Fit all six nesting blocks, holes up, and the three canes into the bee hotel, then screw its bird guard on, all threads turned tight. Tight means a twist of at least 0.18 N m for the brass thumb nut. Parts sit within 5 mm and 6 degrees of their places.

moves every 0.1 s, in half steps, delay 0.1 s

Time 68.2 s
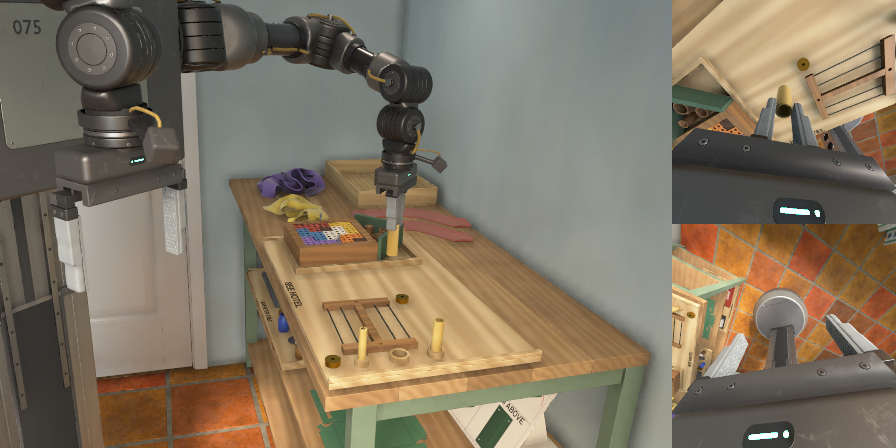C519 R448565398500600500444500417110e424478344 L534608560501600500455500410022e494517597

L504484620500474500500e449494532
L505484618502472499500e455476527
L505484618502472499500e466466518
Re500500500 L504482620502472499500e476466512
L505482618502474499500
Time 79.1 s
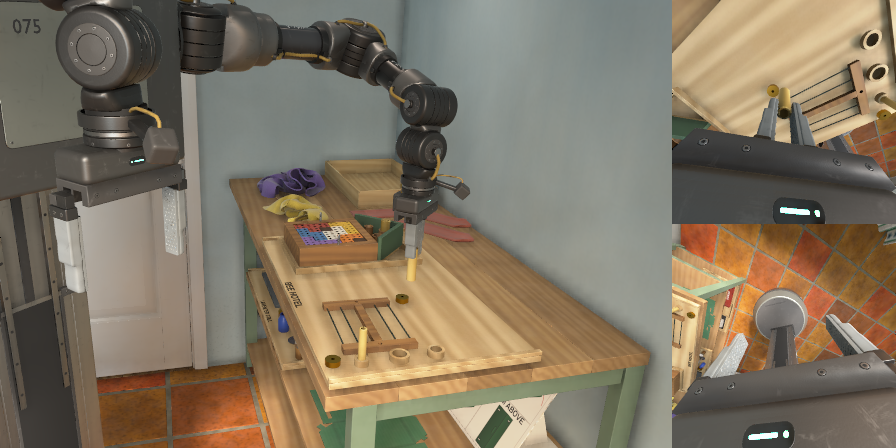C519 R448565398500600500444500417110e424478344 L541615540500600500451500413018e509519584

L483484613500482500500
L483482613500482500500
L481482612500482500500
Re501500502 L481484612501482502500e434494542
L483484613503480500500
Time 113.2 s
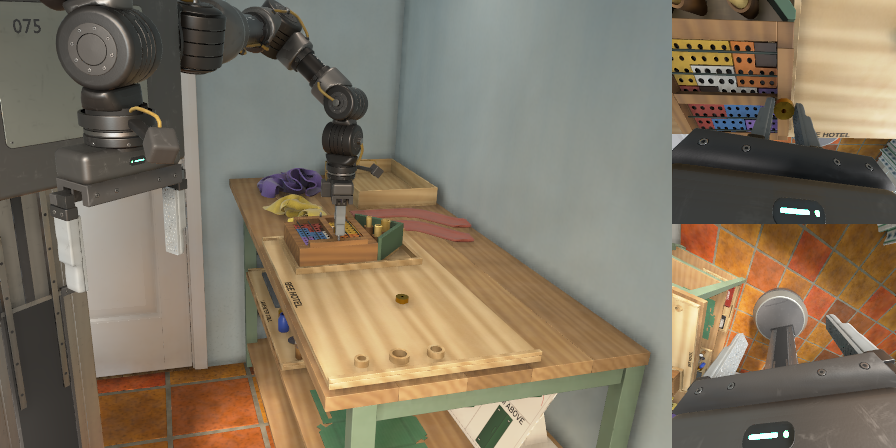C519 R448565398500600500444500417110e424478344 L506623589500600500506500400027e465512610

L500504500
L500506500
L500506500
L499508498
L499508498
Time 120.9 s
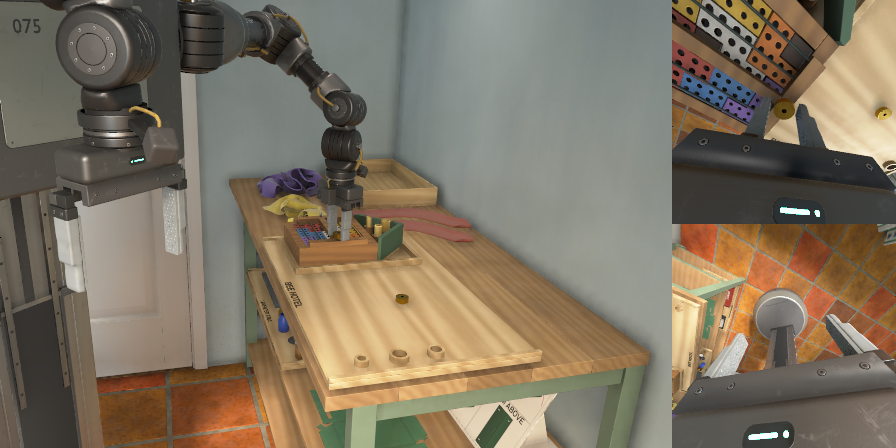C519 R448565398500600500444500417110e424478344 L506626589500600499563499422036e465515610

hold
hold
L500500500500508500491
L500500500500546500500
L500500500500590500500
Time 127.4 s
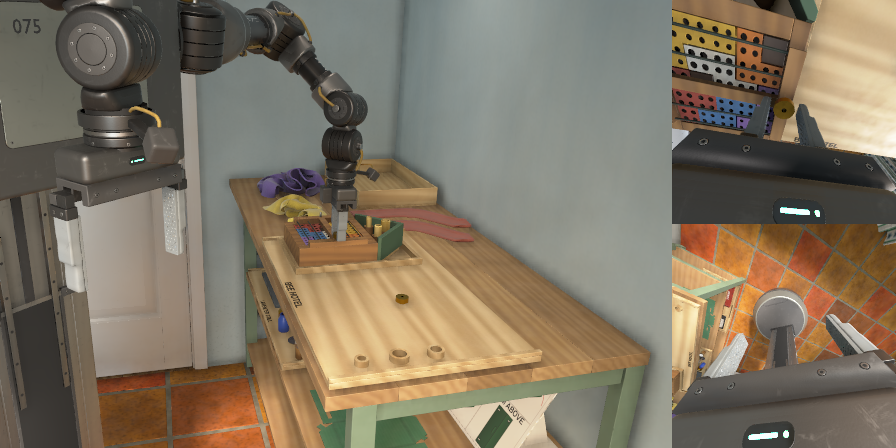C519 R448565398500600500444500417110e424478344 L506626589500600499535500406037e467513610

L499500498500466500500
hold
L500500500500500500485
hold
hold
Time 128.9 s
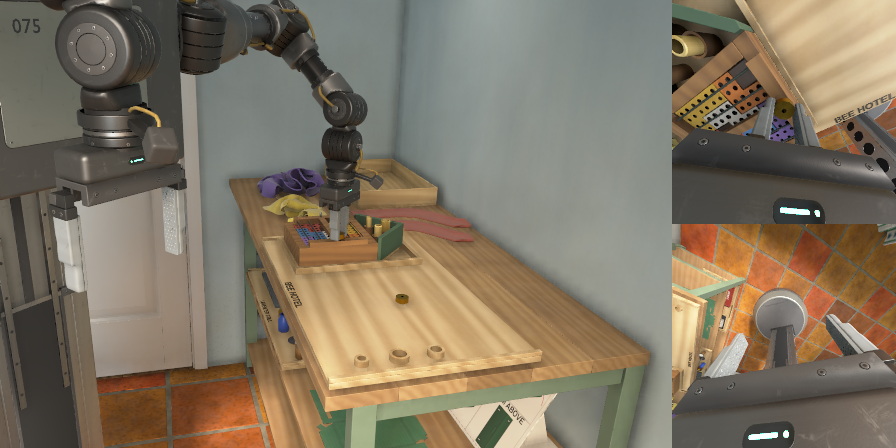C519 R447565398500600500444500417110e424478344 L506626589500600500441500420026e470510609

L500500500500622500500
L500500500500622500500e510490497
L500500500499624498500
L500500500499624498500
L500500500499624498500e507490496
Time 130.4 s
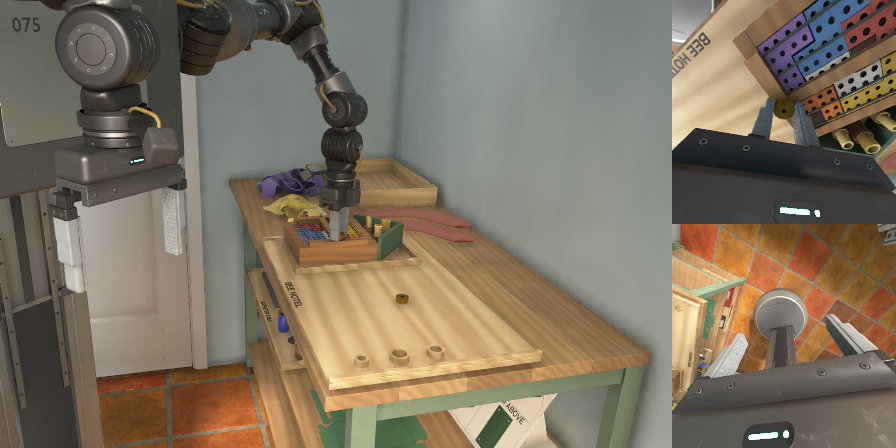C519 R447565398500600500444500417110e425478344 L506626589500600500558500581026e477504606

L500500500500624500500
L500500500500622500500e507496496
L500500500500616500500
L500500500500578500500
L500500500500534500500
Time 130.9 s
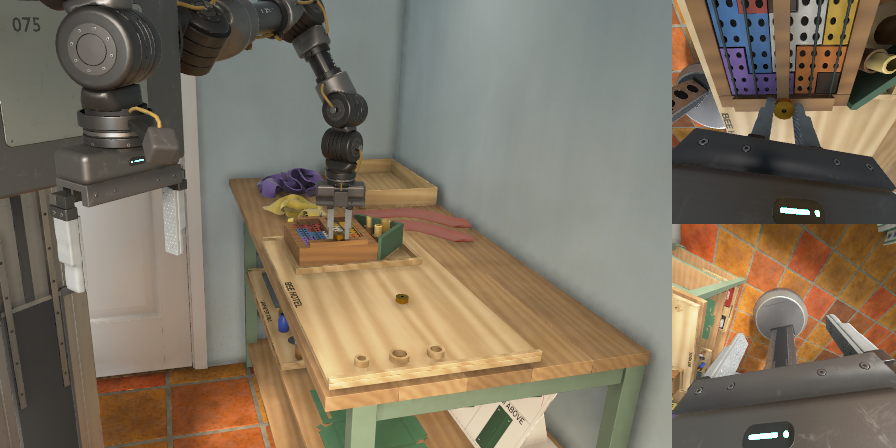C519 R447565398500600500444500417110e425478344 L506626589500600500600500494026e479503605

hold
hold
L500500500500500500510
hold
hold
hold
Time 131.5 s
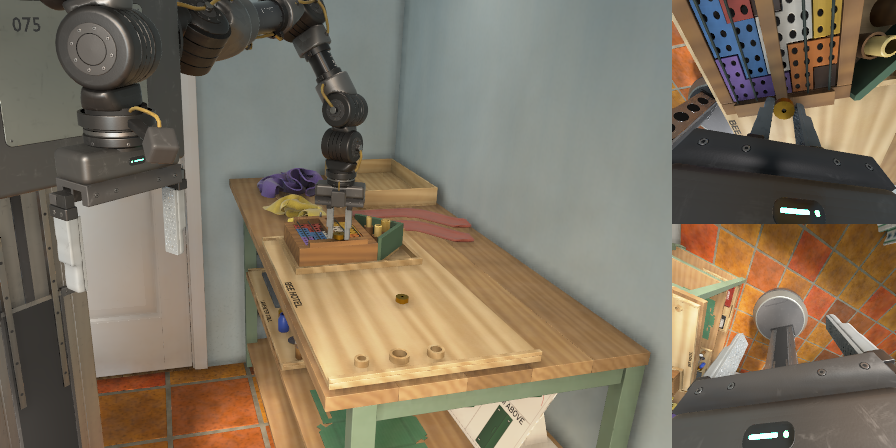C519 R448565398500600500444500417110e425478344 L506626589500600500599500487035e479502605

L500498500500492500500
L500498500500454500500
L499498498500410500500e487506506
L497500500500382500500
L498500501500378500500
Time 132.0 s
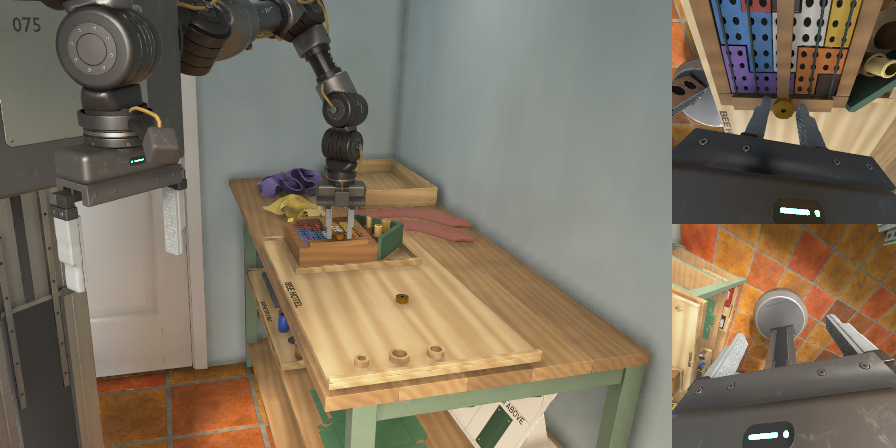C519 R448565398500600500444500417110e424478344 L506626589500600500599500516036e478503605

L498500501500376500500
L500500500500376500500
L500500500500376500500e490508506
L500500500500378500500
L500500500500378500500
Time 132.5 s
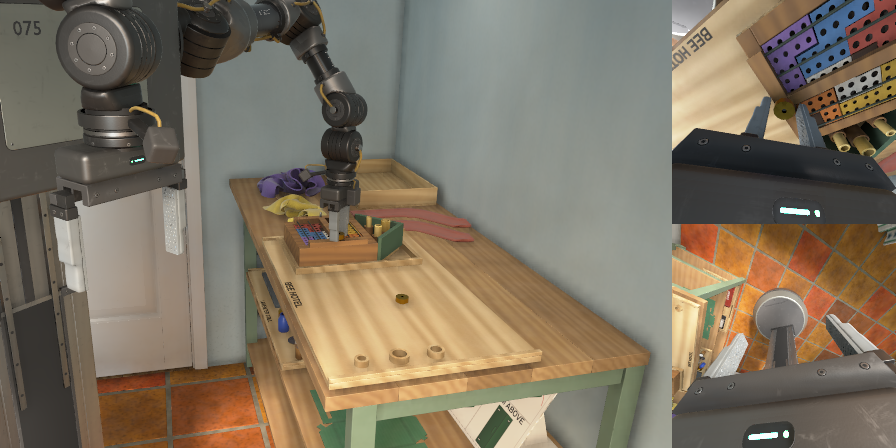C519 R448565398500600500444500417110e424478344 L506626589500600500536500593036e476504606

L500500500500376500500e493508504
L500498500500376500500
L500498500500378500500e487510506
L497500500498378501500
L499500498498376501500
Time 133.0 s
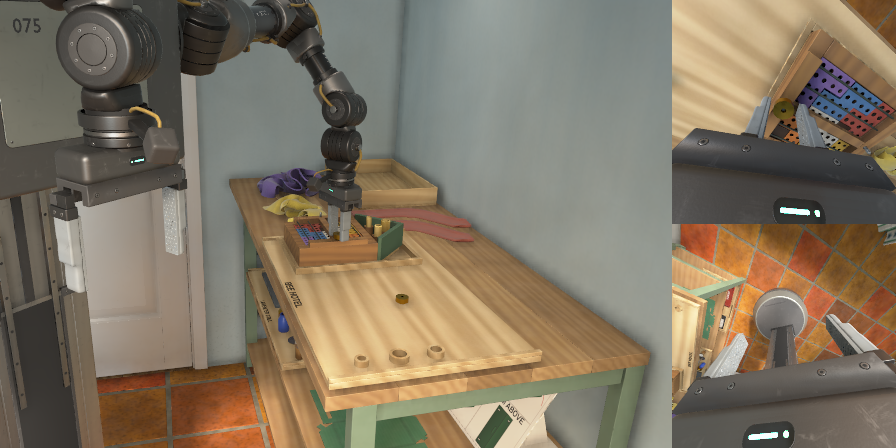C519 R448565398500600500444500417110e424478344 L506626589500600500438500578036e474506607

L500500500501376502500e493510504
L500500500501378502500
L502500499500378500500
L500500500500376500500e487510506
L500500500500376500500
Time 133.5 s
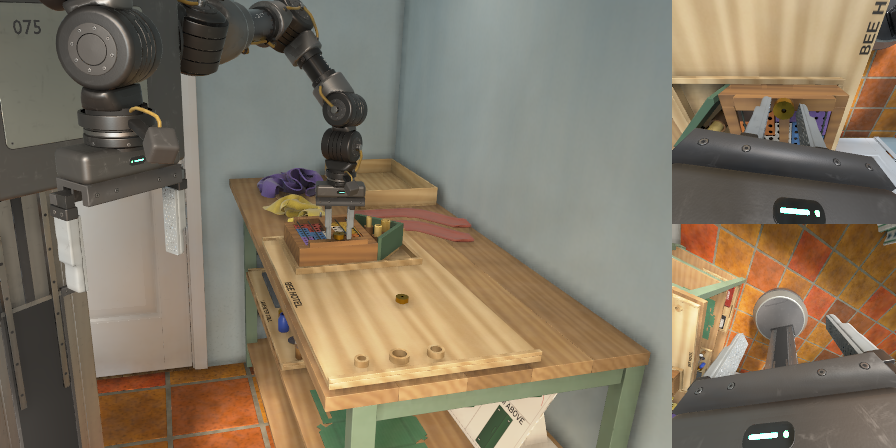C519 R448565398500600500444500417110e424478344 L506626589500600500401500485036e472508608

L500500500500376500500
L500500500498376501500e488512505
L500498500498378501500
L499498498500378500500
L497500500500378500500e488514505
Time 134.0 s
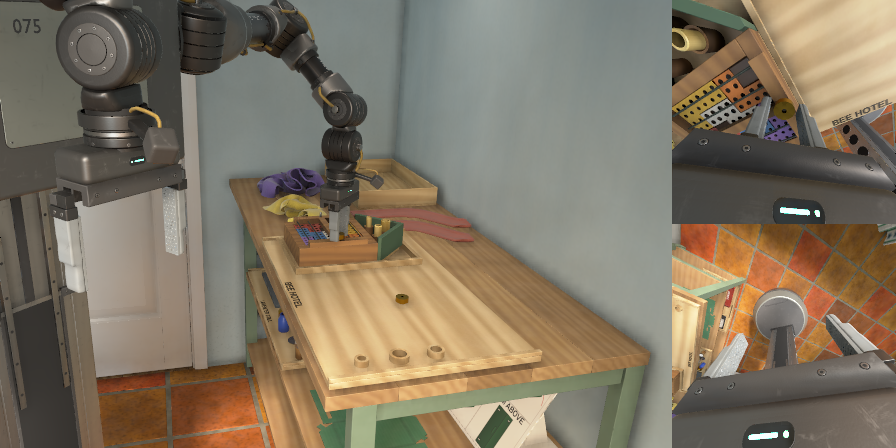C519 R448565398500600500444500417110e424478344 L506626589500600499464499407036e469511609

L500500500500378500500
L500500500500384500500e485516504
L500500500500424500500
hold
hold
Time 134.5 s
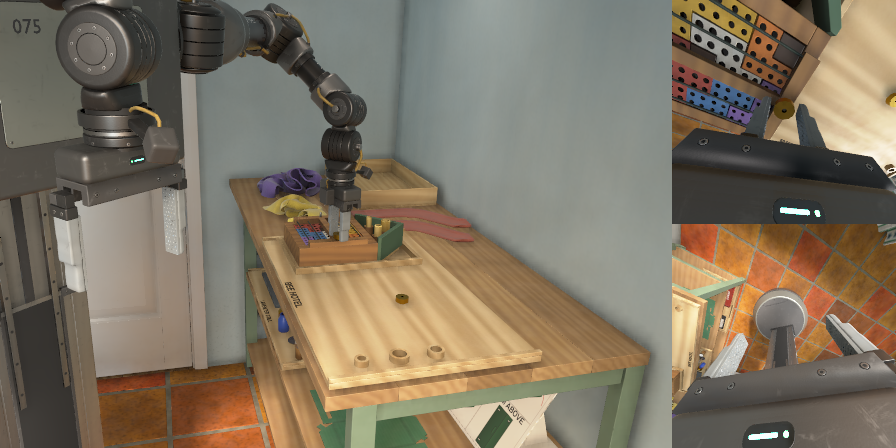C519 R448565398500600500444500417110e424478344 L506626589500600500554500416036e466514610

L500498500500500500485
hold
hold
hold
L499500498500508500500
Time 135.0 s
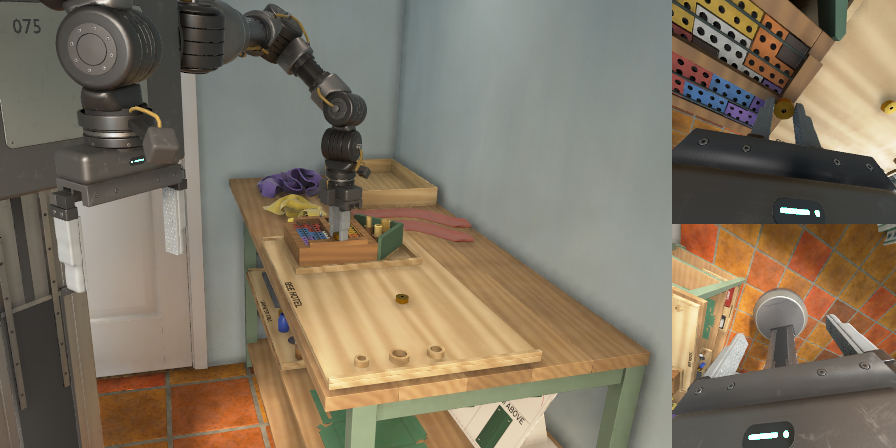C519 R448565398500600500444500417110e424478344 L506626589500600500556500417027e466514610

L499500498500548500491
L499500498500590500500e512490498
L499500498500618500500
L499500498500622500500e509490498
L500500500500622500500
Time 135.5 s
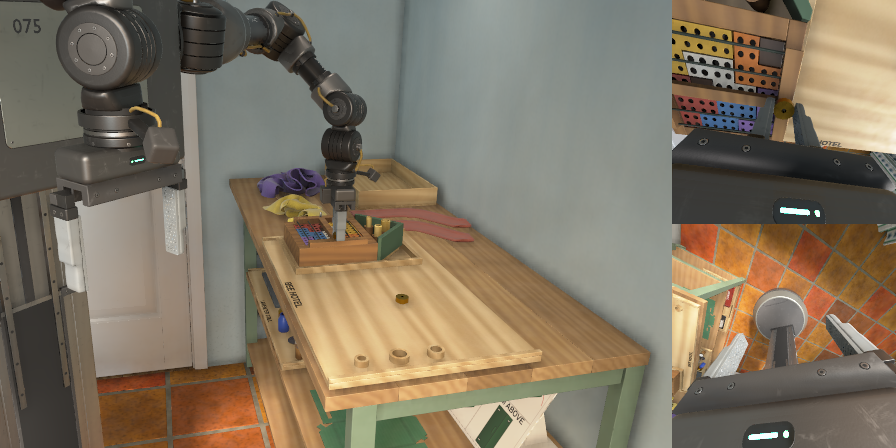C519 R448565398500600500444500417110e424478344 L506626589500600500510500400027e467512610

L500500500500624500500
L500500500500622500500
L500500500500622500500e510488497
L500500500500622500500
L500500500500624500500e506496498
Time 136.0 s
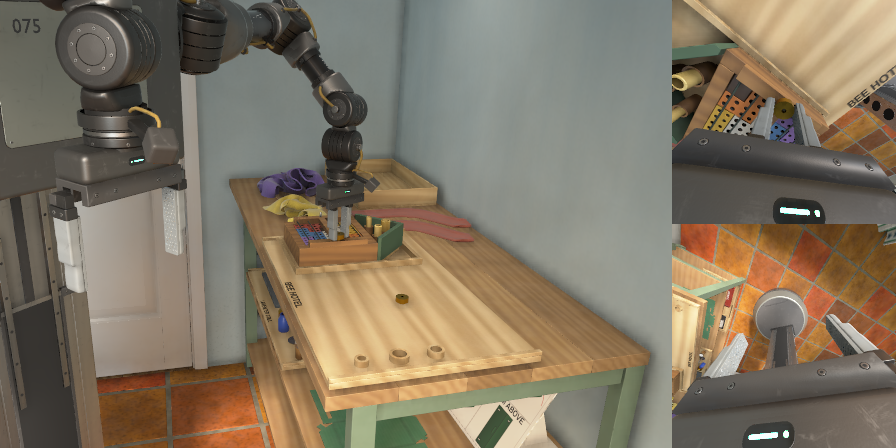C519 R448565398500600500444500417110e424478344 L506626589500600499419500441027e471509608

L500500500502624499500
L500500500499622498500
L500500500499622498500
L500500500500622497500
L500500500502622499500e506494498
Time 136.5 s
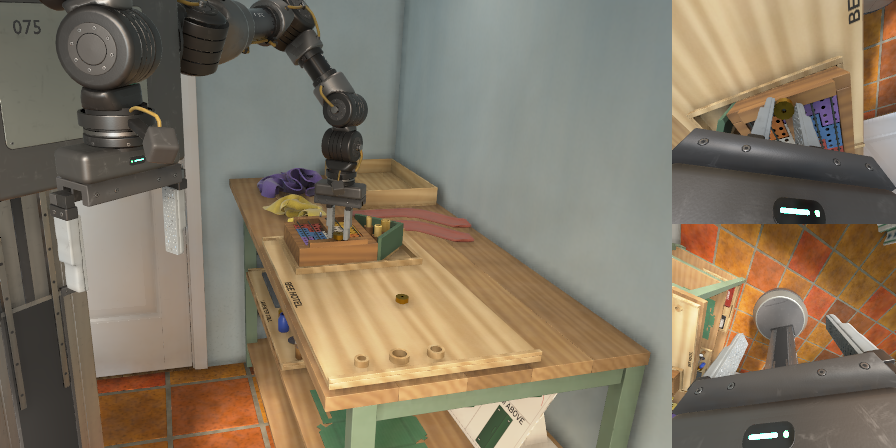C519 R448565398500600500444500417110e424478344 L506626589500600499409500541027e473507607

L500500500502624499500
L500500500500624500500
L500500500500624500500
L500500500500622500500e507492496
L500500500500622500500
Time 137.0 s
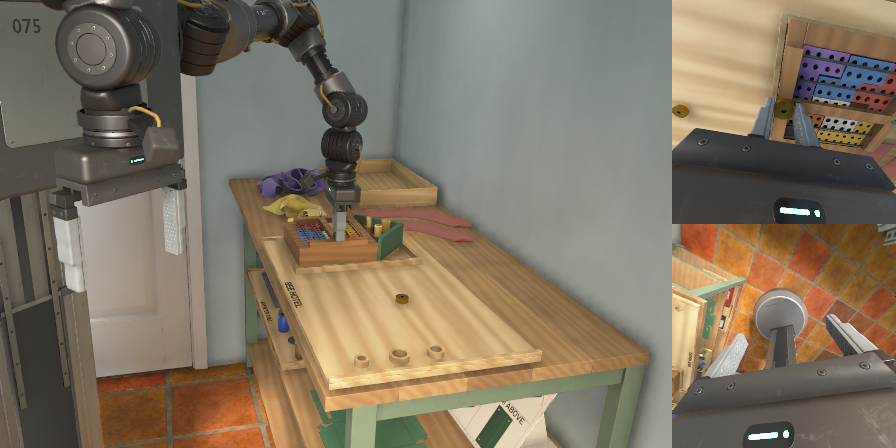C519 R447565398500600500444500417110e424478344 L506626589500600500490500600027e476505606

L500500500499622498500
L500500500499624498500e507496496
L500500500500624500500
L500500500500624500500
L500500500500624500500e503498497
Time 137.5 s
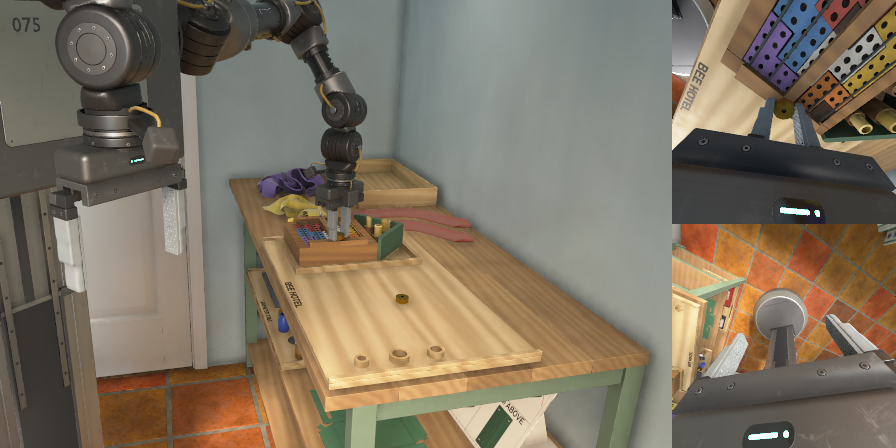C519 R448565398500600500444500417110e425478344 L506627589500600500581500559027e478503605

L500500500500616500500
L500500500500576500500
L500500500500534500500
hold
hold
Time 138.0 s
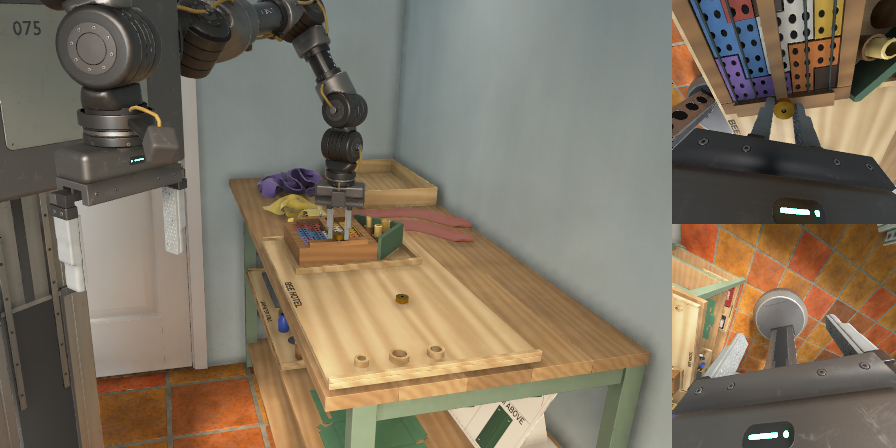C519 R448565398500600500444500417110e424478344 L506627589500600500599500487027e479503605

hold
L500500500500500500510
L500500500500500500509
hold
hold
L499500498500474500500
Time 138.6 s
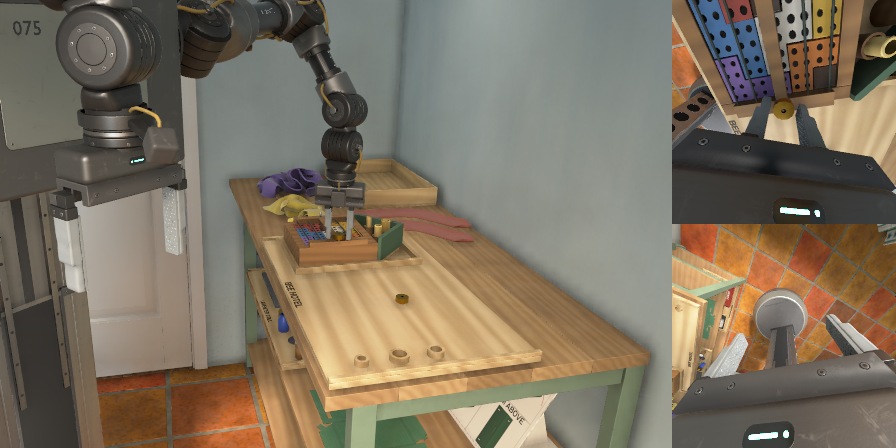C519 R448565398500600500444500417110e424478344 L506627589500600500599500487036e479503605

L499500498500430500500
L499500498500394500500
L500500500500378500500e490506506
L500500500500378500500
L500498500500378500500
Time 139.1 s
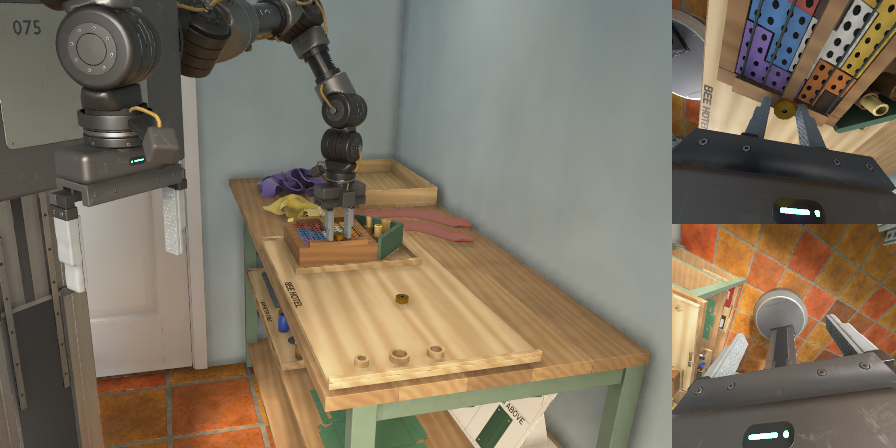C519 R448565398500600500444500417110e424478344 L506627589500600499584500554036e478503605

L498500501500376500500e493508504
L500500500500378500500
L500500500500376500500
L500498500500378500500e491506505
L498498501500376500500
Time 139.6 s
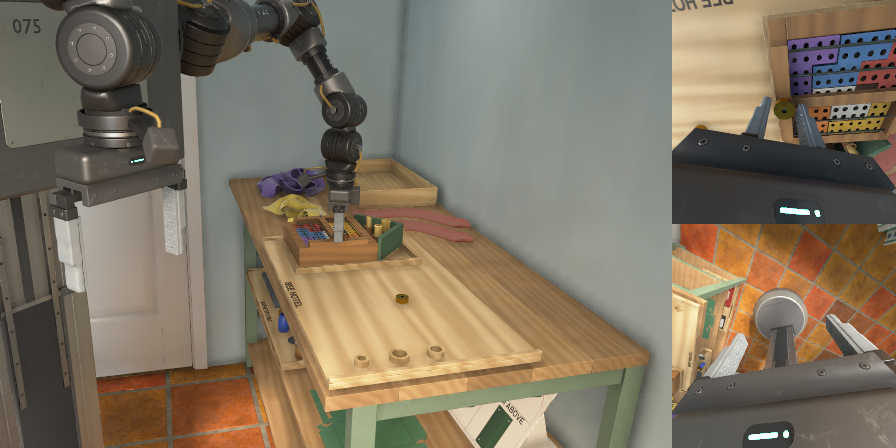C519 R448565398500600500444500417110e424478344 L506627589500600500495500600036e476505606

L500500500500376500500e487512506
L498500501500376503500
L502500499498378501500
L502498499500378500500
L499500498500378500500e487512506
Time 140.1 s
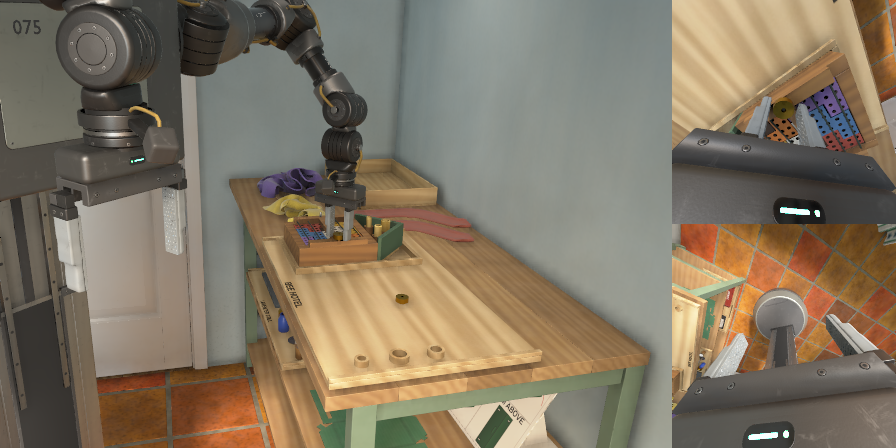C519 R448565398500600500444500417110e424478344 L506627589500600499411500546036e474507607

L499500498500376500500
L500500500500378500500
L498500501500378500500e488512505
L500500500498378501500
L499500498498376501500
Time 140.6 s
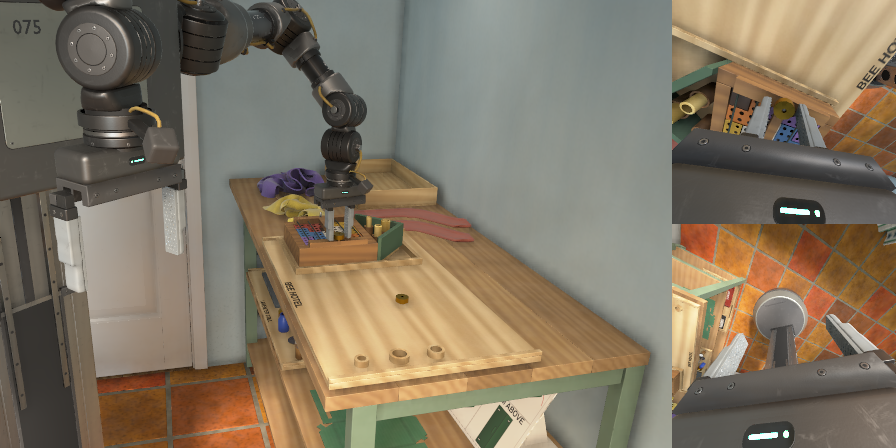C519 R448565398500600500444500417110e424478344 L506627589500600500416500446036e471509608

L500498500498376501500
L500500500501376502500e487512506
L500500500501376502500
L500500500500378500500
L500500500500378500500e485514504
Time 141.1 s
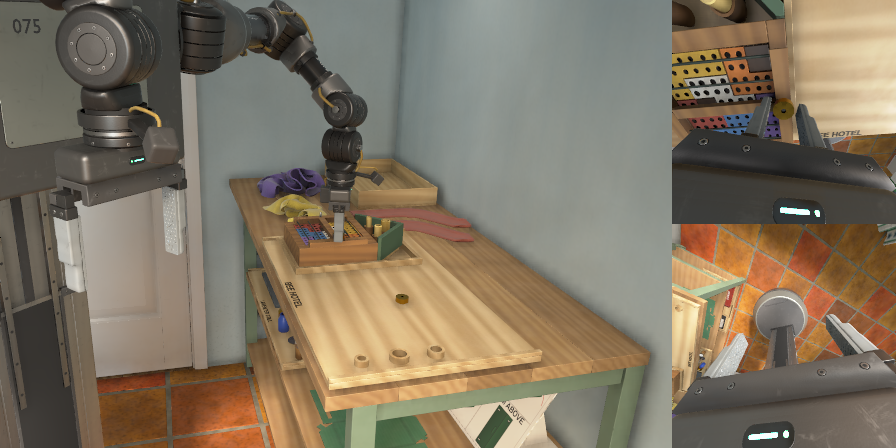C519 R448565398500600500444500417110e424478344 L506627589500600500515500401036e468513609

L500498500500402500500
L499498498500446500500
hold
hold
L502500499500500500464
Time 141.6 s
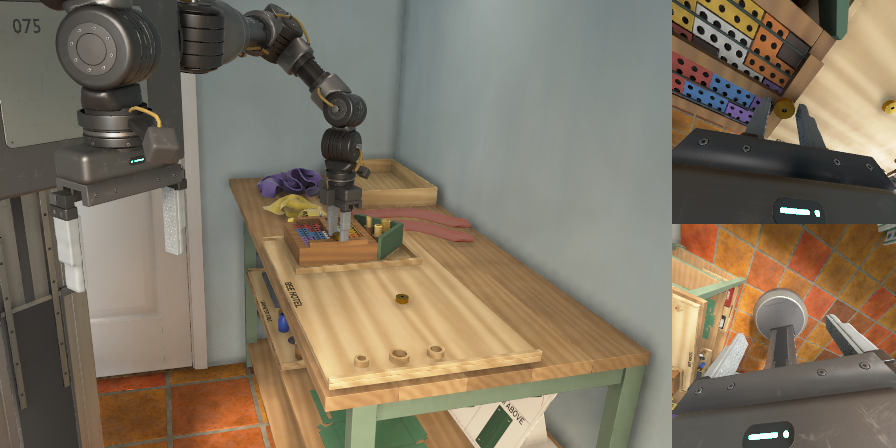C519 R448565398500600500444500417110e424478344 L505627589500600500556500417036e466514610

hold
L500500500
hold
L500500500500526500500
L500500500500568500500
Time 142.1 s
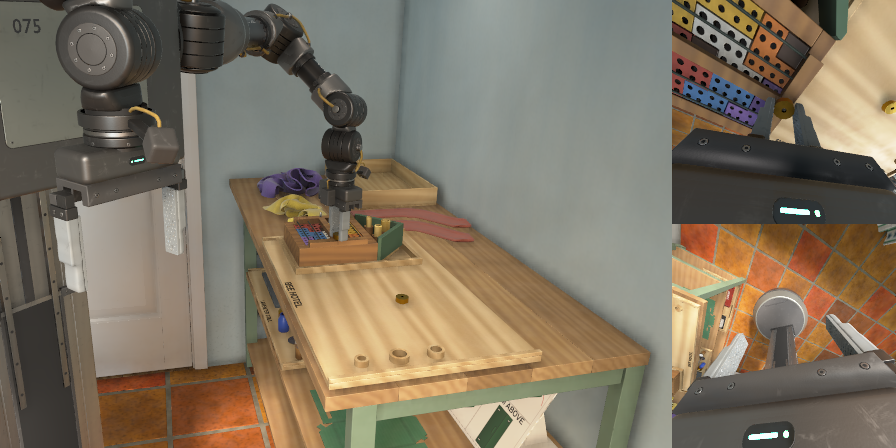C519 R448565398500600500444500417110e424478344 L506627589500600500555500417026e466514610

L500500500500604500500e507490499
L500500500500616500500
L500500500500618500500
L500500500500620500500
L500500500500620500500e510490497
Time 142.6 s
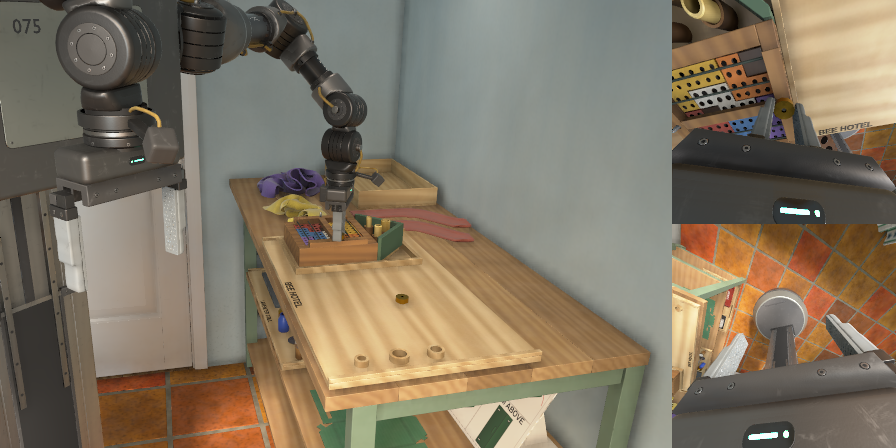C519 R447565398500600500444500417110e424478344 L506627589500600500471500404026e469512609

L500500500500622500500
L500500500500622500500
L500500500500620500500e512492495
L500500500500620500500
L500500500500618500500
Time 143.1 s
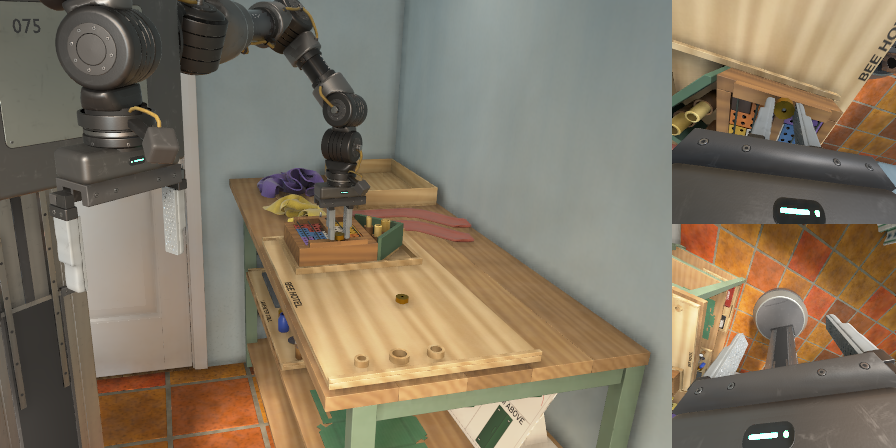C519 R448565398500600500444500417110e424478344 L506627589500600500403500475026e472509608

L499500498500620500500e506494498
L499500498500620500500
L499500498500620500500
L499500498500620500500
L499500498500620500500
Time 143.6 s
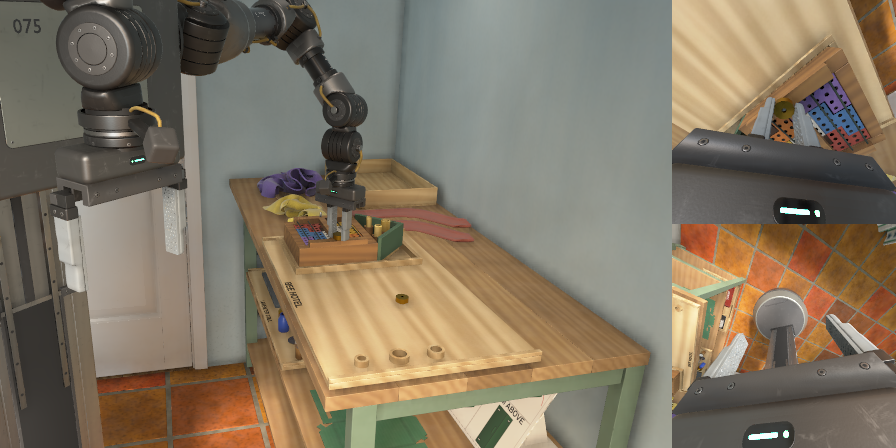C519 R448565398500600500444500417110e424478344 L506627589500600500428500569026e474507607

L499500498500620500500e507496496
L499500498500606500500
L499500498500580500500
L499500498500556500500
L500500500500548500500
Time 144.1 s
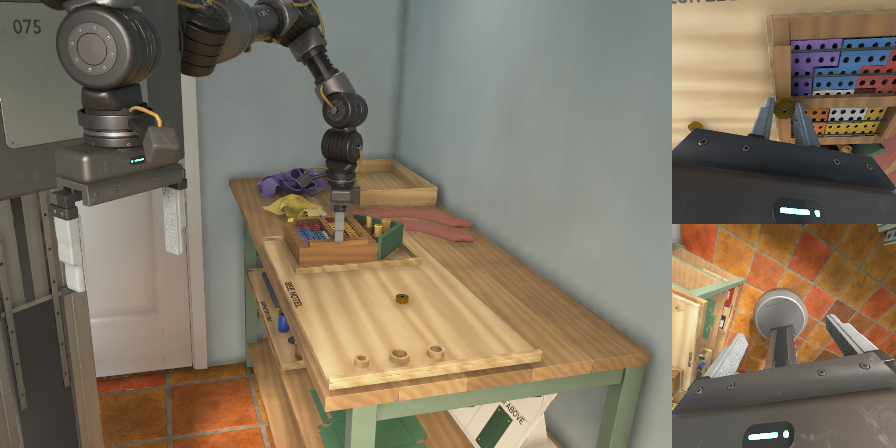C519 R448565398500600500444500417110e424478344 L506627589500600500505500600026e476505606

L500500500500546500500
L500500500500546500500
L500500500500546500500e498502501
L500500500500548500500
L500500500500548500500
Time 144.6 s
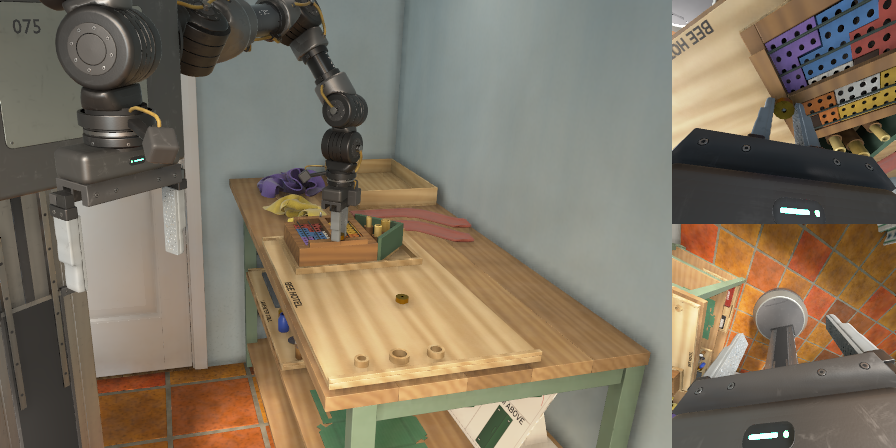C519 R448565398500600500444500417110e424478344 L506627589500600500543500590026e477504606

L500500500500492500500
hold
hold
hold
hold
L500500500500508500500
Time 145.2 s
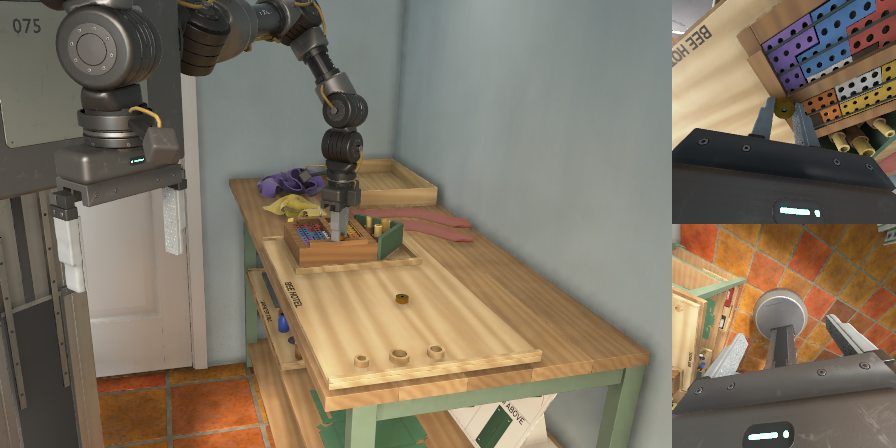C519 R448565398500600500444500417110e424478344 L506627589500600500544500590026e477504606

L500500500500518500500
L500500500500528500500
L498500501500528500500
L498500501500520500500
hold
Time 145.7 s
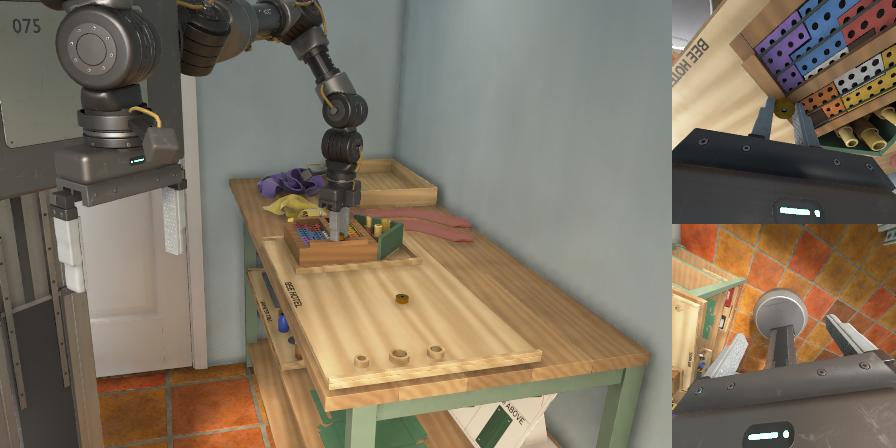C519 R448565398500600500444500417110e424478344 L506627589500600500556500583026e477504605

L500500500
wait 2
L500500500500504500510
L500500500500504500509
hold
L500500500500502500500
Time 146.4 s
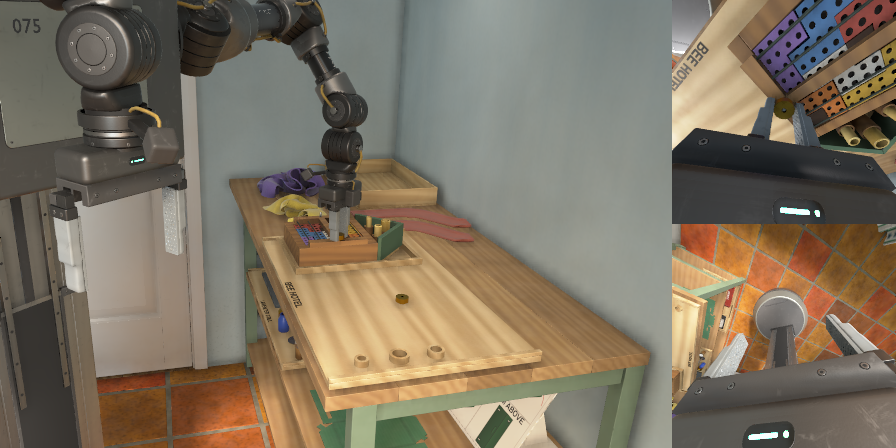C519 R448565398500600500444500417110e424478344 L506627589500600500558500581033e478504605

L500488500
L500468500
L508458488500488500500
L525466464500466500500e498502501
L542486441500446500500e525526492
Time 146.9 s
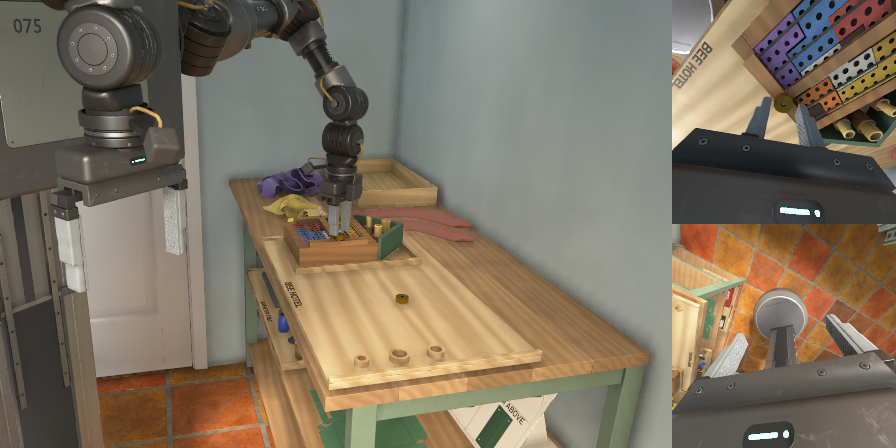C519 R448565398500600500444500417110e424478344 L506622588500600500557500582035e475501606

L553506429500436500500
L558518426500430500513
L559524424500428500500
L558524426500428500500
L556524424500428500500
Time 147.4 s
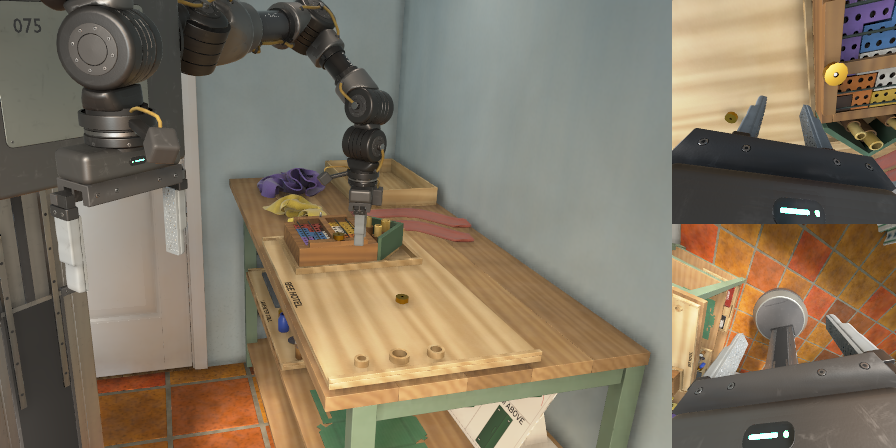C519 R448565398500600500444500417110e424478344 L519623572500600500508500600048e486510602

L554526424500428500500
L556528424500428500500
L556530427500430500500
L552534431500434500500
L544538440500444500500
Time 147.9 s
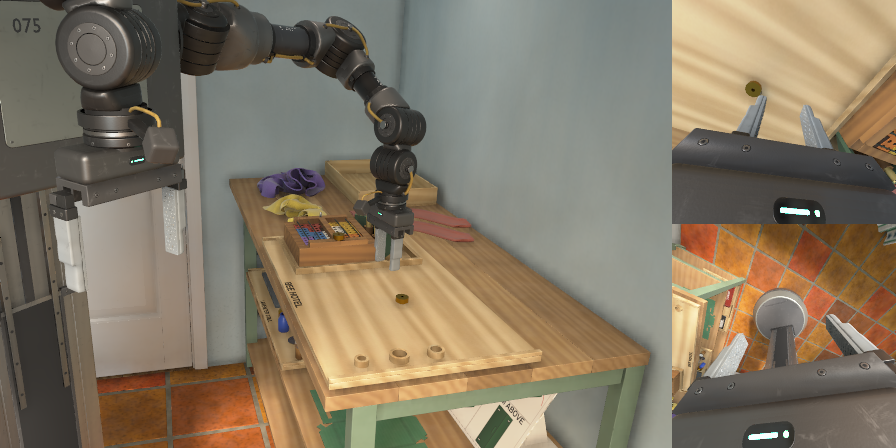C519 R448565398500600500444500417110e424478344 L532630554500600500450500586048e502520590

L529540460502462499500
L515532480502480499500
L505516493500492500500
hold
hold
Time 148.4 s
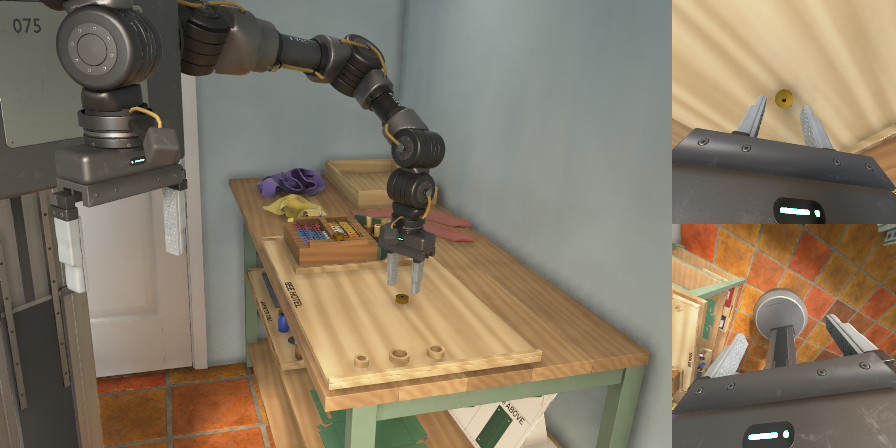C519 R448565398500600500444500417110e424478344 L539638545500600500426500568048e510528581

hold
L499514498
L497528497
L496536498
L499534498500500500460
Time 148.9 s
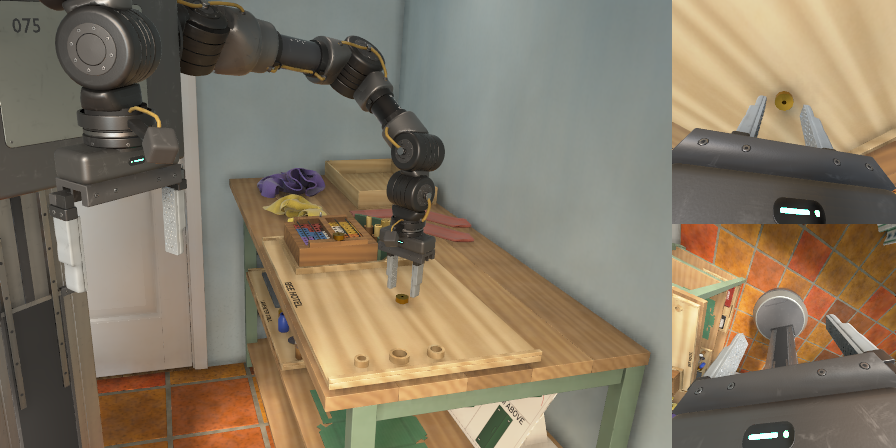C519 R447565398500600500444500417110e424478344 L539640545500600500426500568048e511529580

L500522500500500500460
L500510500500500500460
L500500500502500499460
L500500500502500499469
hold
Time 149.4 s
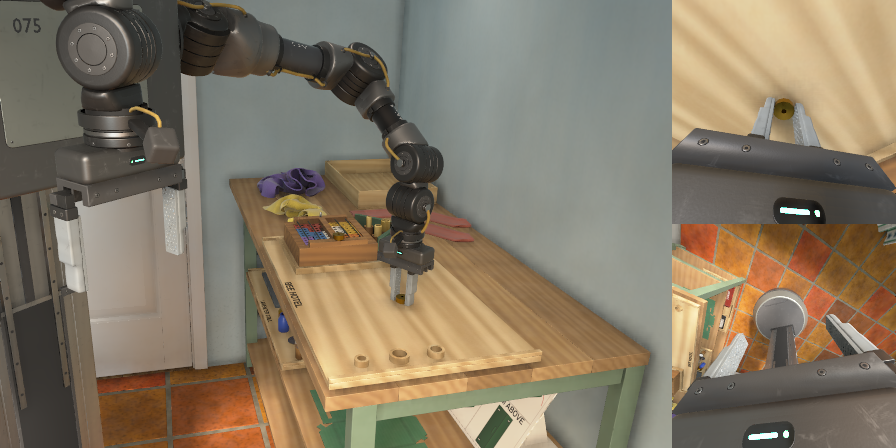C519 R448565398500600500444500417110e424478344 L539645545500600500426500568026e512532578

L500496500
L500478500
L500454500
L500428500
L495410504498498501500
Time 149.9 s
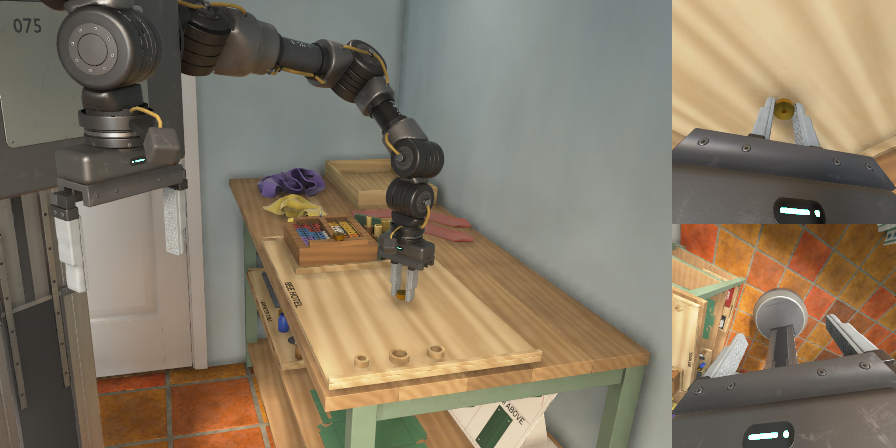C519 R448565398500600500444500417110e424478344 L539641544500600500426500568026e511530580

L488408520498486501500
L476420543500470500500
L464448569500452500500
L454474588500438500500
L448490600498432501500
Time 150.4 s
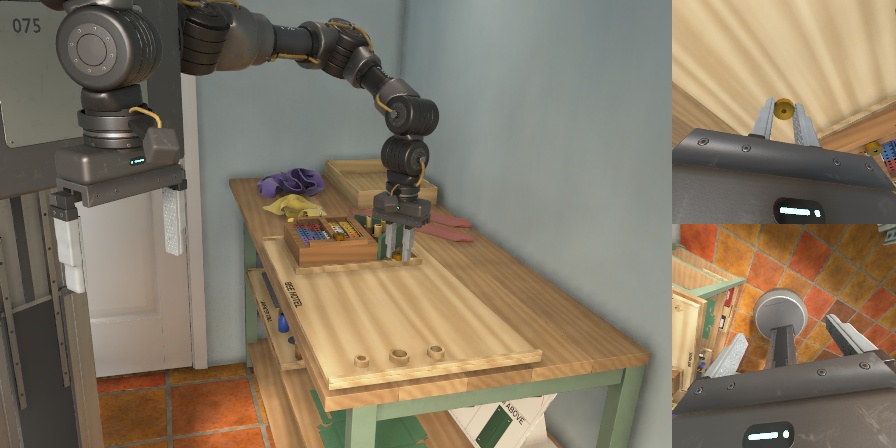C519 R448565398500600500444500417110e425478344 L535622552501600500415500553026e502519591

Re499500498 L447494602500430500500e427464550
L448494600500430500500e429466543
L447496599500430500500e431470539
L447496602501432502500e430470535
L448496600500430500500e432470531
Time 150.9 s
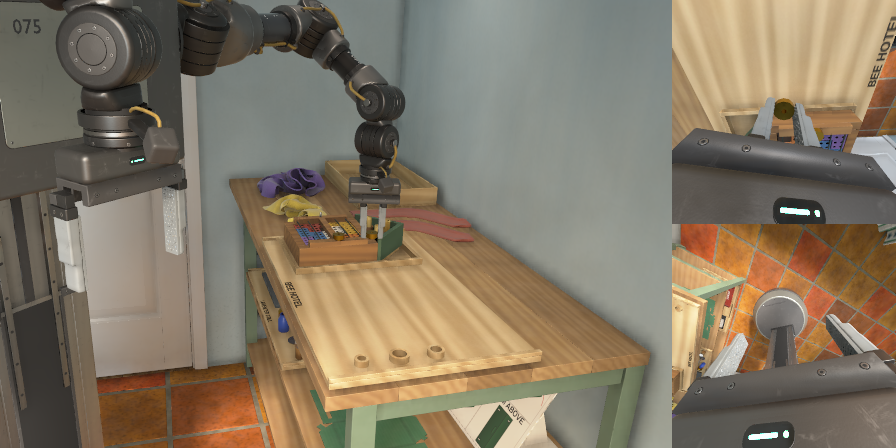C519 R448565398500600500444500417110e424478344 L522620577500600500400500497026e484509603

L448496603500430500500e435474525
L448492603500430500500e436472523
L448494600500432500500e440482519
L448494600500430500500e443484516
L448496600500430500500e445492515
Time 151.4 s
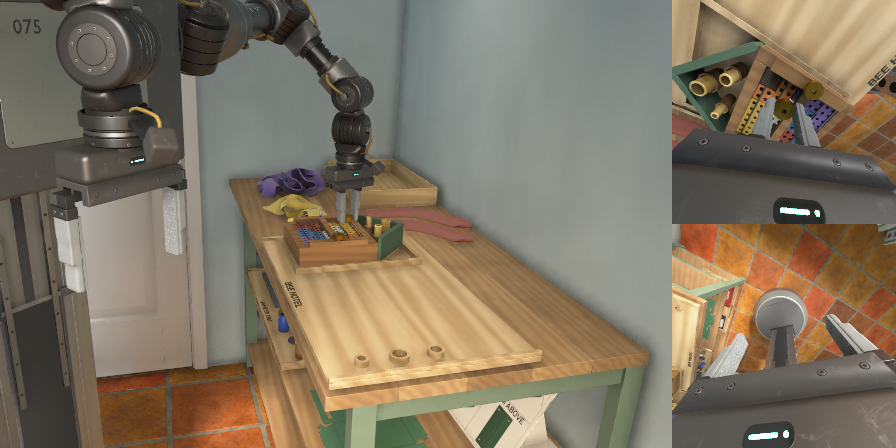C519 R448565398500600500444500417110e424478344 L510619602500600500419500441026e468503609

L448498600501430502500e446502514
L452502595502434499500e456506510
L456508584502442499500e465514508
L467518564500456500500
L480524538500472500500
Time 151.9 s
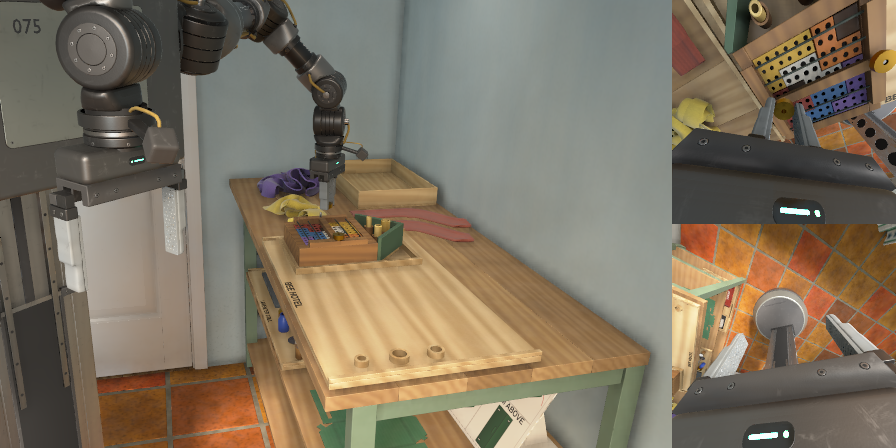C519 R448565398500600500444500417110e424478344 L497619625500600500464500407026e457503612

L491518518
hold
L500500500501500502500
hold
hold
